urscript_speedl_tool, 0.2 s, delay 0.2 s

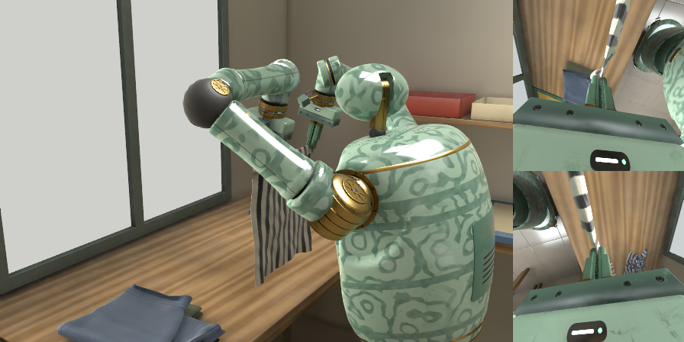R 154 309 1514, -22 97 15, -81 -26 52, 2. L 9 306 1292, -21 97 15, 82 25 -52, 2. Base. Camera 685, 0 25 97, 100 1 0

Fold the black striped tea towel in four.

speedl(in_tool([0.000, 0.000, 0.000, 0.00, 0.00, 0.00]), a=5) # right
rq_move(255) # right
speedl(in_tool([0.000, 0.000, 0.000, 0.00, 0.00, 0.00]), a=5) # left
rq_move(255) # left
set_base([0.000, 0.000, 0.00])
